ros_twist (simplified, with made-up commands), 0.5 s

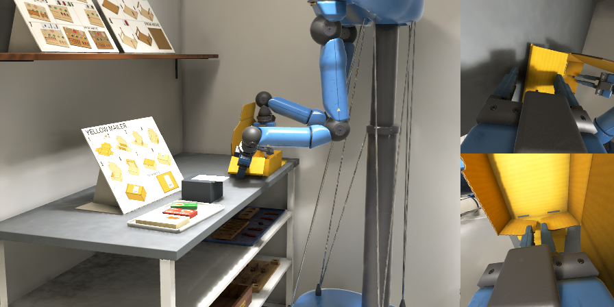R 403 -146 77, -4 -1 -100, 100 4 -4, 18. L 410 170 55, 38 -67 -64, 2 -69 73, 75. Base. Camera -305 2378 492, 32 -93 -16, -94 -33 0

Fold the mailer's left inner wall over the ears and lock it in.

right_twist: {linear: {x: 0.000, y: 0.000, z: 0.000}, angular: {x: 0.00, y: 0.00, z: 0.00}}
right_gripper: {position: 0.020}
left_twist: {linear: {x: 0.001, y: -0.024, z: 0.006}, angular: {x: -0.30, y: -0.02, z: 0.01}}
left_gripper: {position: 0.057}
cmd_vel: {linear: {x: 0.000, y: 0.001}, angular: {z: 0.002}}
